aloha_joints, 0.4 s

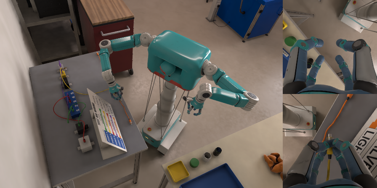R joints 55 61 -55 102 97 -69 90, 458 -209 102, 0 46 -89, 72 -62 -32, 5, tips 0 -4 122, 6 0 123, 0 15 122, -16 0 122. L joints 61 84 -34 128 -72 97 -45, 344 308 271, 6 -11 -99, -29 -95 9, 39, tips 0 26 123, 26 0 123, 0 -26 123, -26 0 123. Torso joints 489. Base. Camera 1212 445 1419, -53 -32 -78, -58 81 6
[1.069, 1.471, -0.601, 2.234, -1.258, 1.686, -0.789, 0.31, 0.000, 0.026, 0.123, 0.026, 0.000, 0.123, 0.000, -0.026, 0.123, -0.026, 0.000, 0.123, 0.964, 1.062, -0.967, 1.773, 1.694, -1.209, 1.564, 0.04, 0.000, -0.004, 0.122, 0.006, 0.000, 0.123, 0.000, 0.015, 0.122, -0.016, 0.000, 0.122, 0.489, 0.000, 0.000, 0.000]

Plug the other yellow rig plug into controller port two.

[1.069, 1.471, -0.601, 2.234, -1.258, 1.686, -0.789, 0.31, 0.000, 0.026, 0.123, 0.026, 0.000, 0.123, 0.000, -0.026, 0.123, -0.026, 0.000, 0.123, 0.920, 1.273, -0.944, 1.893, 1.742, -1.354, 1.291, 0.00, 0.000, 0.017, 0.106, -0.027, 0.000, 0.095, 0.000, -0.015, 0.101, 0.013, 0.000, 0.101, 0.489, 0.000, 0.000, 0.000]
